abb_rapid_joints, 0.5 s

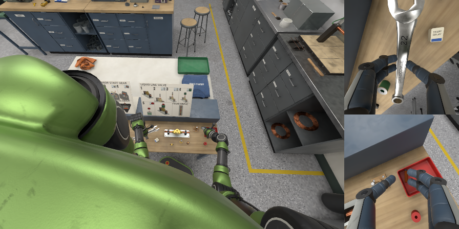R joints -8 -2 72 59 -52 47, 533 -78 870, 57 12 -82, 13 -99 -5, 24, tips 0 -21 145, 12 20 146, -12 20 146. L joints 44 -18 97 5 -110 11, 240 371 874, 8 14 -99, -58 -80 -16, 17, tips 0 17 145, 12 -17 146, -12 -16 146. Torso joints 832. Base. Head 29 63. Camera 88 31 1818, 40 22 -89, 48 -88 0
T_ROB_R: MoveAbsJ [-7.9,-1.6,72.2,58.6,-51.8,47.3], vmax, fine, tool0;
T_ROB_R: g_MoveTo 24.3;
T_ROB_R: Set_thumb [0.0,-21.4,145.1];
T_ROB_R: Set_index [11.5,20.2,146.4];
T_ROB_R: Set_middle [-11.5,19.8,146.1];
T_ROB_L: MoveAbsJ [44.1,-17.6,97.2,4.8,-110.0,10.5], vmax, fine, tool0;
T_ROB_L: g_MoveTo 16.5;
T_ROB_L: Set_thumb [0.0,17.0,144.9];
T_ROB_L: Set_index [11.5,-16.7,145.7];
T_ROB_L: Set_middle [-11.5,-16.5,146.2];
Set_torso [832.1];
Set_base [0.0,0.0,0.0];
Set_head [28.5,63.1];

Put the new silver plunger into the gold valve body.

T_ROB_R: MoveAbsJ [-17.1,6.8,68.8,43.8,-55.7,85.6], vmax, fine, tool0;
T_ROB_R: g_MoveTo 25.0;
T_ROB_R: Set_thumb [0.0,-21.6,144.9];
T_ROB_R: Set_index [11.5,21.2,146.3];
T_ROB_R: Set_middle [-11.5,19.6,146.1];
T_ROB_L: MoveAbsJ [44.2,-17.7,97.3,4.8,-110.1,10.5], vmax, fine, tool0;
T_ROB_L: g_MoveTo 1.8;
T_ROB_L: Set_thumb [0.0,-10.1,131.7];
T_ROB_L: Set_index [11.5,7.2,134.7];
T_ROB_L: Set_middle [-11.5,8.3,134.4];
Set_base [0.1,0.0,0.0];
